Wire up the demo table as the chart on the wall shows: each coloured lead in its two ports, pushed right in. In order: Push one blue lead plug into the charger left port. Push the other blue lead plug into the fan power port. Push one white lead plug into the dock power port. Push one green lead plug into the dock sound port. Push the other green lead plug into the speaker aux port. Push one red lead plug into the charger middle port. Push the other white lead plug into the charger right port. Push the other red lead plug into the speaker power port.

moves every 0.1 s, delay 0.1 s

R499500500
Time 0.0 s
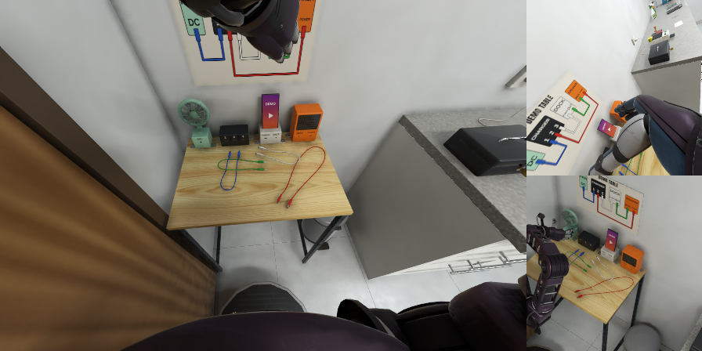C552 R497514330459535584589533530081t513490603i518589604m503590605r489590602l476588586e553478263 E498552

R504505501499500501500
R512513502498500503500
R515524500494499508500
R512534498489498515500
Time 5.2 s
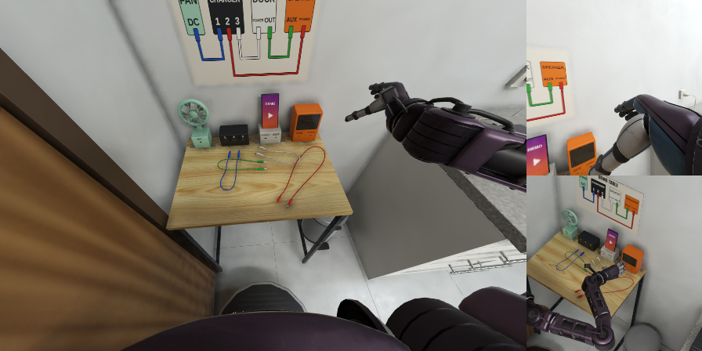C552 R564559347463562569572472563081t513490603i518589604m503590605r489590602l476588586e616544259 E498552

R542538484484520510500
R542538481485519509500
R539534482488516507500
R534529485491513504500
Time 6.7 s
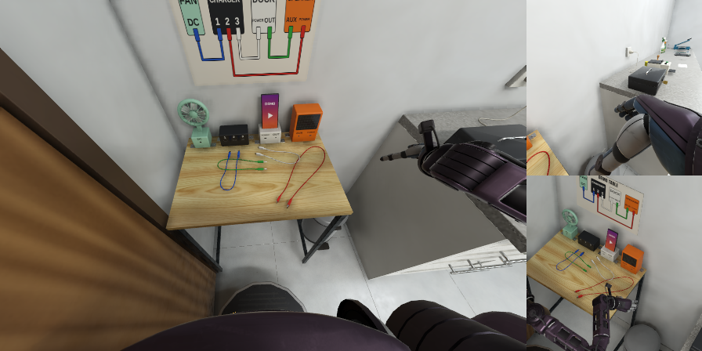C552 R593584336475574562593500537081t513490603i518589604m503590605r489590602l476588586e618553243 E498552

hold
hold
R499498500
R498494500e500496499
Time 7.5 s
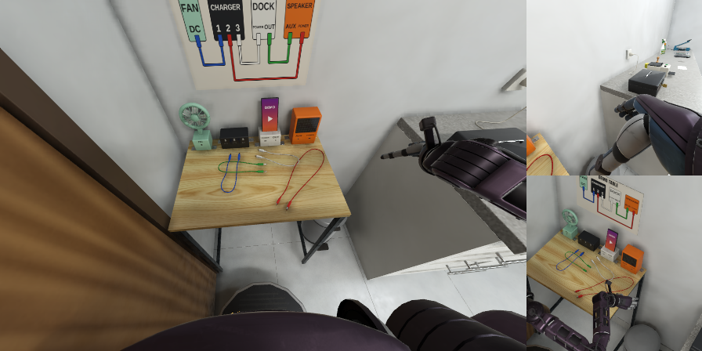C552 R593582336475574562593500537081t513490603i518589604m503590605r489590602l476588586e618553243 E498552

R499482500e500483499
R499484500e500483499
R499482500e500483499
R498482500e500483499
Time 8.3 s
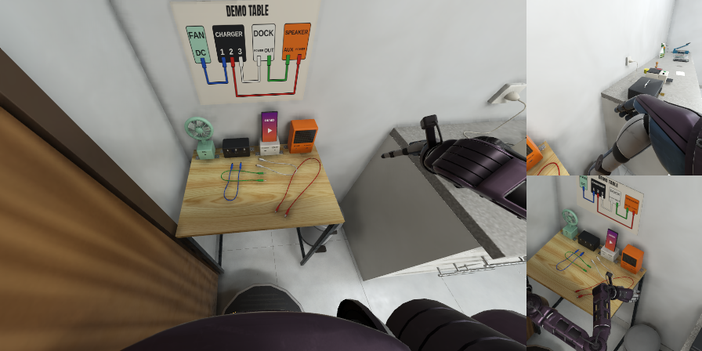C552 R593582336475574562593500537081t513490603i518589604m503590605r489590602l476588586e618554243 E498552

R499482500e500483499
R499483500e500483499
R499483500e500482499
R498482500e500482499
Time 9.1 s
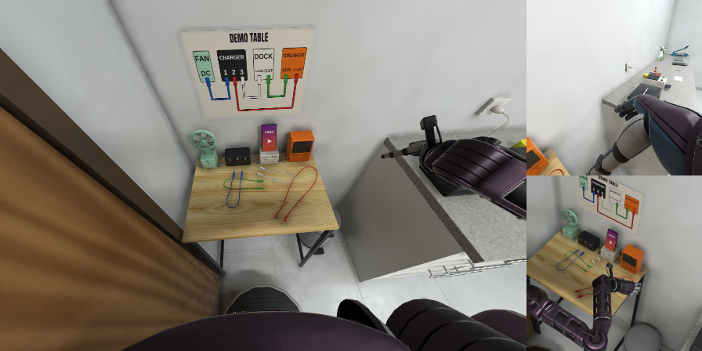C552 R593582336475574562593500537081t513490603i518589604m503590605r489590602l476588586e618554243 E498552

R498483500e500483499
R499488500e500484499
R499494500e500489498
Re500496499
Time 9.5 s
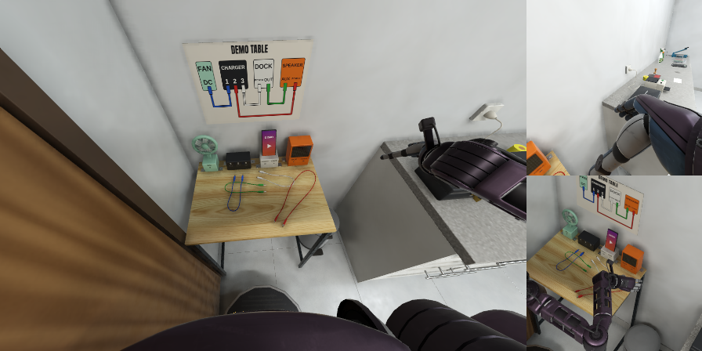C552 R593584336475574562593500537081t513490603i518589604m503590605r489590602l476588586e618553243 E498552

hold
hold
hold
hold
B501500504
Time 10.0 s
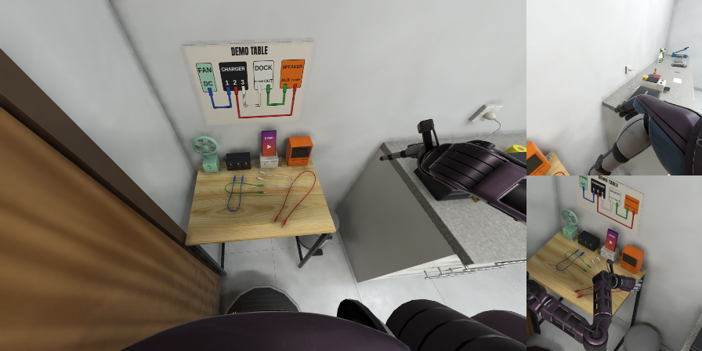C552 R593584336475574562593500537081t513490603i518589604m503590605r489590602l476588586e618553243 E498552

B502499512
B503498522
B504498531
B505497539
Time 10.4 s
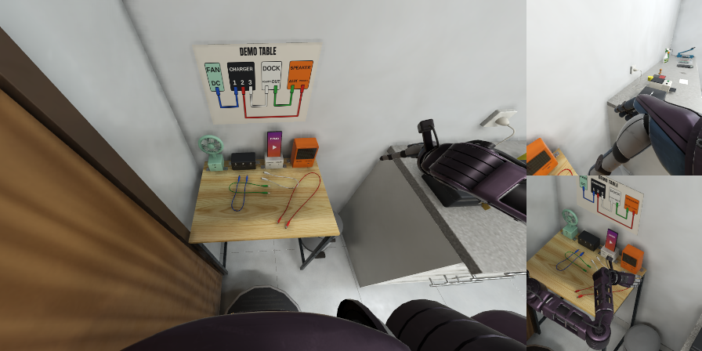C552 R593584336475574562593500537081t513490603i518589604m503590605r489590602l476588586e618553242 E498552

B506496547
B508496556
B509496562
B509495567
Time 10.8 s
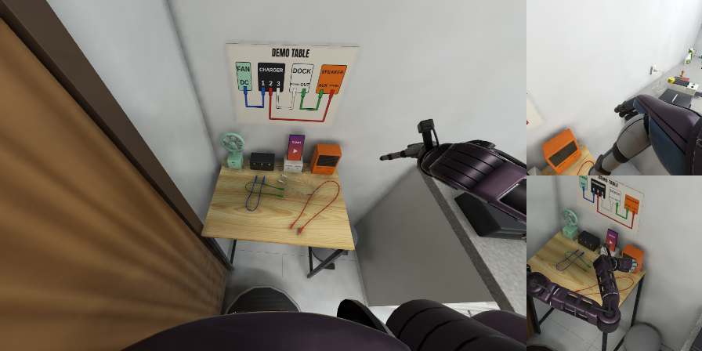C552 R593584336475574562593500537081t513490603i518589604m503590605r489590602l476588586e618553240 E498552

B510495572
B510495575
B511495578
B511495578
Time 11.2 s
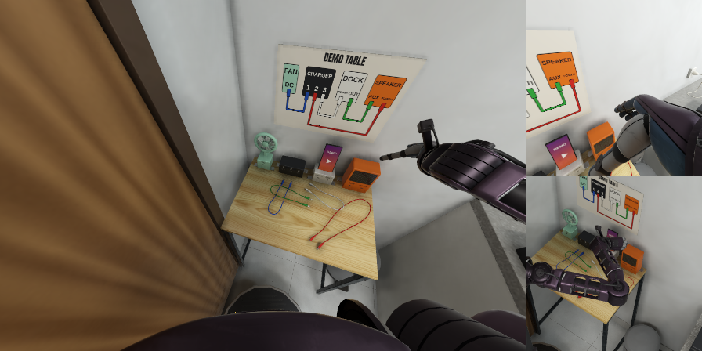C552 R593584336475574562593500537081t513490603i518589604m503590605r489590602l476588586e618553239 E498552

R498500500 B511494579
B511494578
B511495577
B510495574
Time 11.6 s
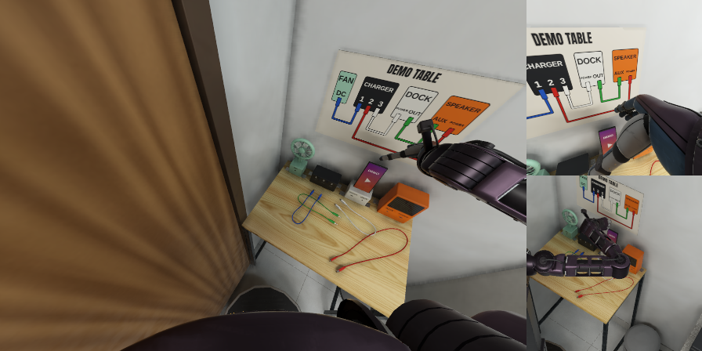C552 R592584336475574562593500537081t513490603i518589604m503590605r489590602l476588586e618553239 E498552

B510495571
B509495566
B508496558
B507497551
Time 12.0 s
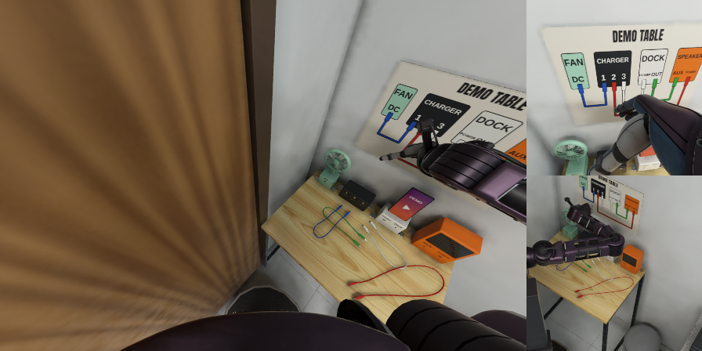C552 R592584336475574562593500537081t513490603i518589604m503590605r489590602l476588586e618553243 E498552

B506497544
B505497536
B504498528
B502499518
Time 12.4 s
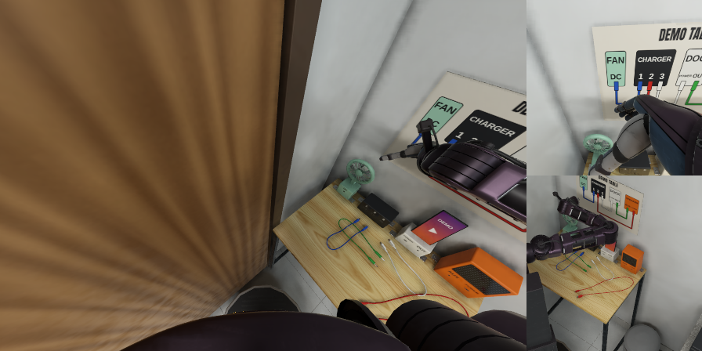C552 R593584336475574562593500537081t513490603i518589604m503590605r489590602l476588586e618553243 E498552

B501499508
hold
hold
hold
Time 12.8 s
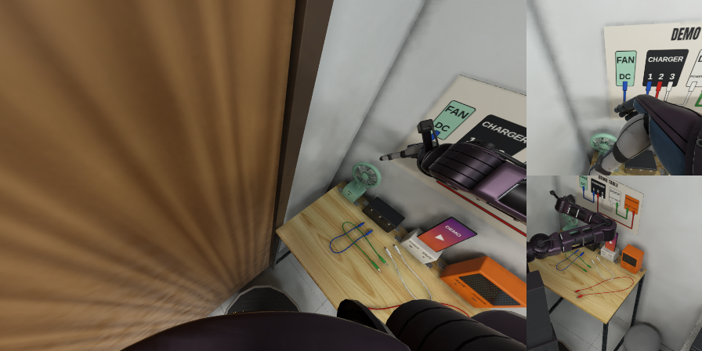C552 R593584336475574562593500537081t513490603i518589604m503590605r489590602l476588586e618553243 E498552

hold
hold
E488502
E462507
E428514
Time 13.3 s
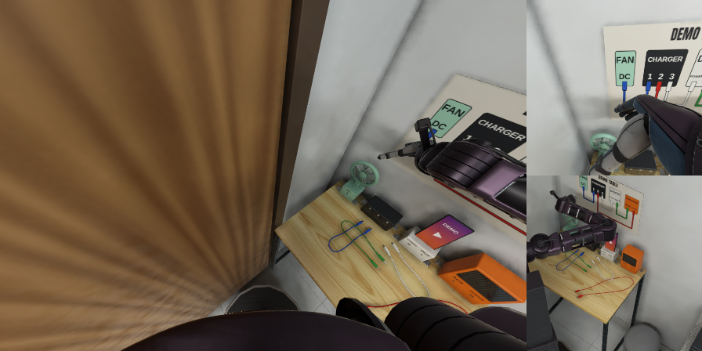C553 R587584341472574561591500542081t513490603i518589604m503590605r489590602l476588586e617553249 E495553

E400520
E384523
E387522
E409517
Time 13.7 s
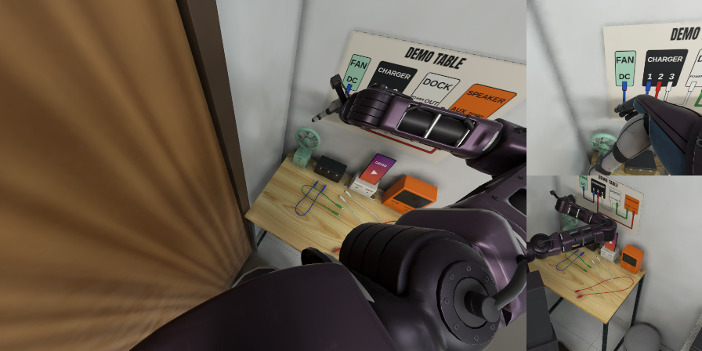C558 R531582369448574542563500578081t513490603i518589604m503590605r489590602l476588586e598552300 E469558

E444511
hold
hold
hold
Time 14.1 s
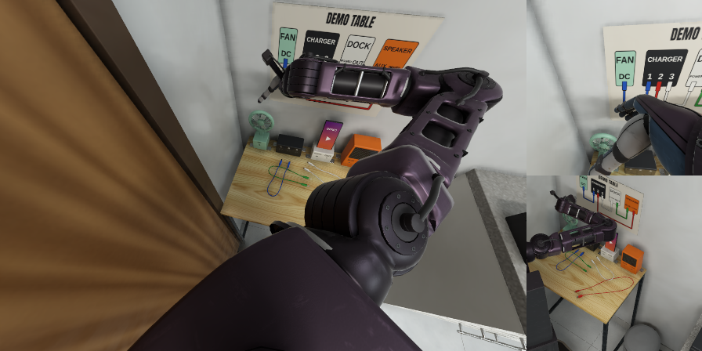C560 R505582372441574531547500588081t513490603i518589604m503590605r489590602l476588586e584551318 E458560

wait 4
Ri499500500m500494500r500499500
Ri498500500m500472495r500483501l501493503
Ri496500500m501453477r501456489l503469505
Ri496500500m502457463r502447464l506449489
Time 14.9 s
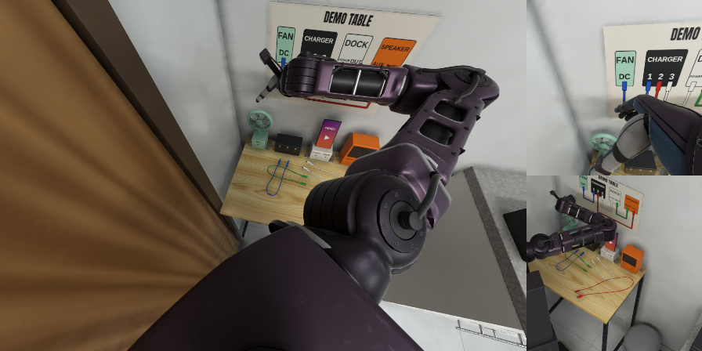C560 R504582372441574531546500589078t513490603i516589604m503571603r490580603l477583588e584551318 E458560

Rm502476467r502464455l505454464
Rm502493481r501487468l505477460
Rm500498494l501497476
Rm500499495r500500498l499502493
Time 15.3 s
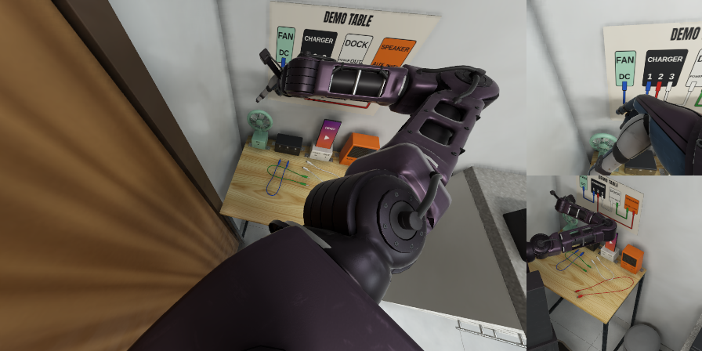C560 R504582372441574531546500589061t513489603i513588604m505537566r491534559l483532554e584551318 E458560

Rt500505501i500495501r500500496l500500498
R499500499503496498500t500512501i500488501
R500500499507492496500t500515501i500488501
R501503498511487493500t500513500i500492499
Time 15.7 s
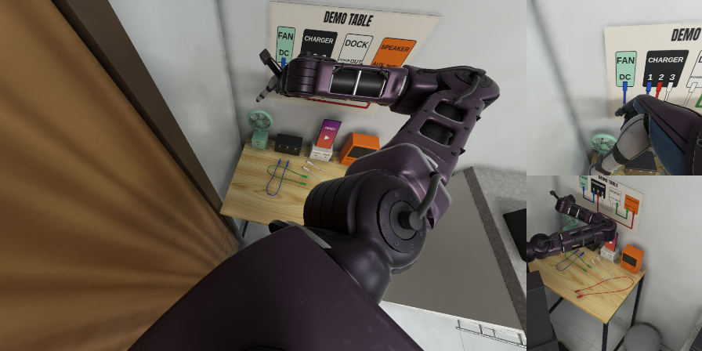C560 R504582372441575531543496590047t513498605i513578606m505536562r491533556l482533551e585552317 E458560

R501507498514483490500t500512500i500492499
R501511498516481488500t500513500i500490500
R502513498517479488500t500512500i500488500
R502514498517478487500t500510500i500488500
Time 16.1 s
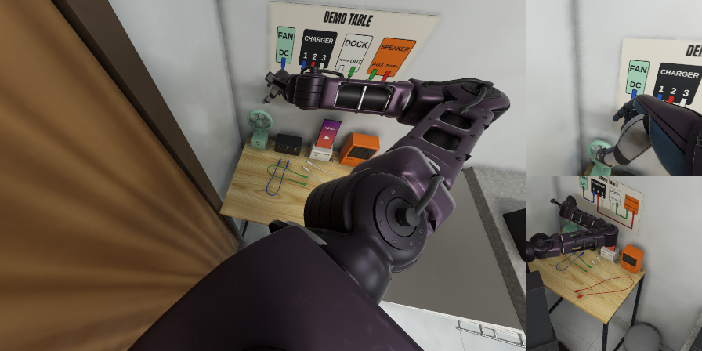C560 R505585372445577533516472595026t513513605i513567606m505536562r491533555l482533550e589555311 E458560

R501515498517479486500t500501499i500495499
R501516499517478485500t501515497i502483496m500500498r500501498l500500498
R501517499516478485500t500502499i500496499m500501500r500501500l500500499
R501516498515479485500t501515496i502485496m500500499r500500499l500500499
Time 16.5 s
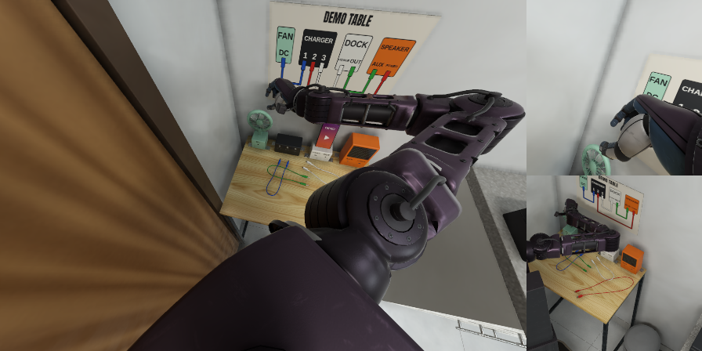C560 R506591372450579535482451586013t513520604i513556604m505536562r491534555l482533550e592555308 E458560

R501516498514479485500t499495501i498505502m500500501r500500501l500500501
R501517498515478485500t500506499i500495499m500500499r500500499l501500500
R501517499515478485500t499493502i498510502m500500501r500500501l500500501
R502517499514478484500
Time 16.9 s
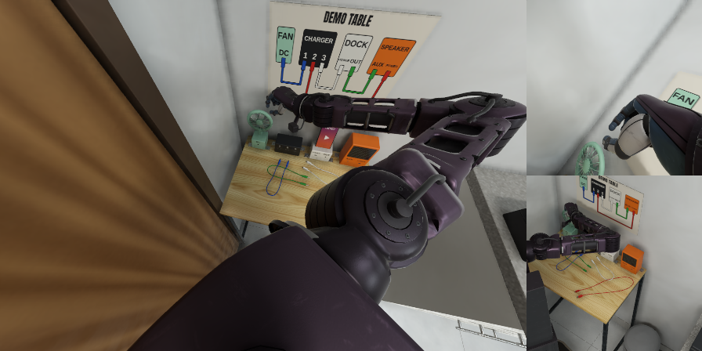C560 R507599371456582538446443561005t513526603i513551604m505536562r492534555l482533550e592555307 E458560

R501516498513477484500
R501517498513477484500t500497501
R501516499513477484500
R501516499512478484500
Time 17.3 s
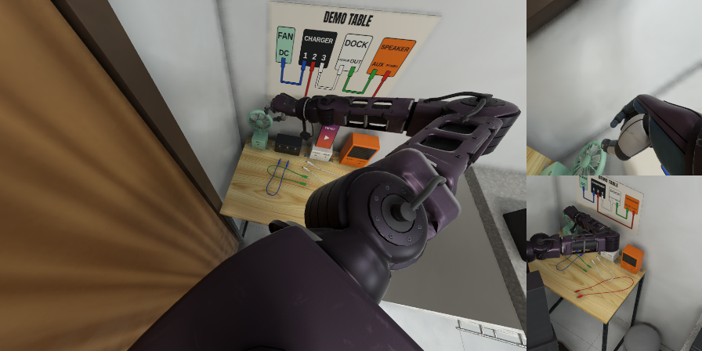C560 R509607371463583542415452521013t512522604i513557605m505537562r492534555l482533550e590557309 E458560

R501517498512477484500e491492514
R501517498512476484500e488488518
R501517499511477484500e487489518
R501517499511477484500e487493517
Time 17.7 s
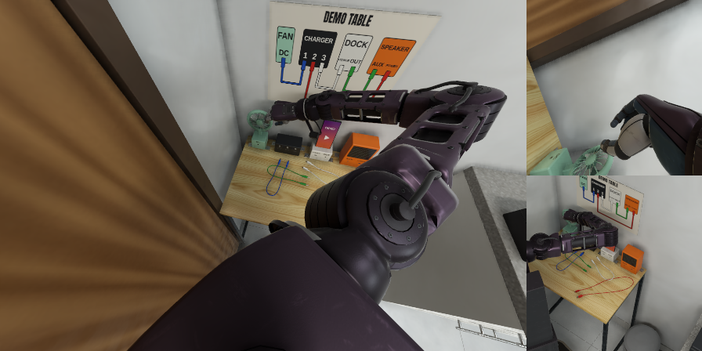C560 R510614371467583545405470487013t512521605i513557605m505537562r492534555l482533550e587554314 E458560

R501517498511476484500
R501517498510476484500
R501517498509475483500
R501517499509475483500
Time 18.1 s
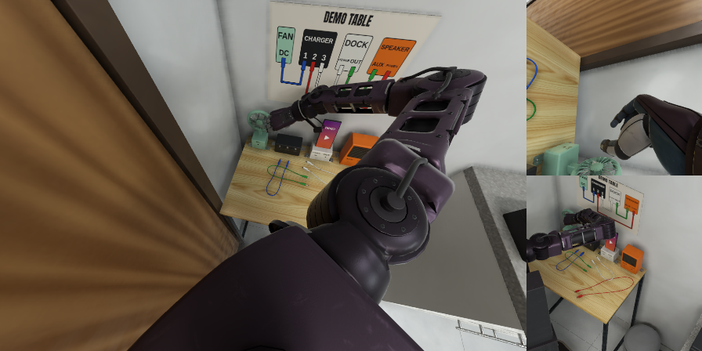C560 R511622370471583547413497451013t513521605i513557605m505537562r492534555l482533550e581552321 E458560

R501517499508475483500
R502517498508475483500
R502517498507476484500
R502517498506475483500
